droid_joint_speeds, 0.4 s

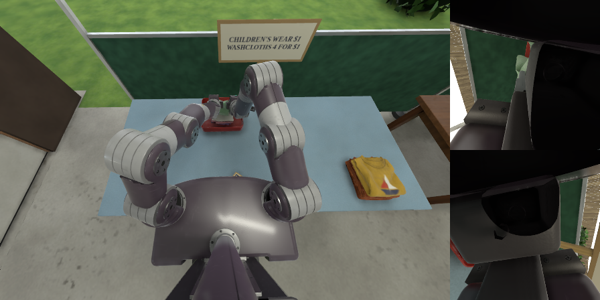R joints -14 62 -2 104 7 -37 -87, 626 -59 151, 78 13 -61, 61 0 79, 2. L joints -21 27 88 19 -104 14 27, 629 31 153, 78 -5 -63, -63 0 -78, 3. Torso joints 748. Base. Camera 2 -2 843, 42 -1 -91, -3 -100 0

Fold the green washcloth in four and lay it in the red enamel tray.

[0.04, 0.04, -0.07, -0.22, -0.01, 0.09, -0.07, 1.00, 0.04, 0.20, -0.33, -0.01, -0.06, 0.01, 0.00, 1.00, 0.004, 0.000, 0.000, 0.000]
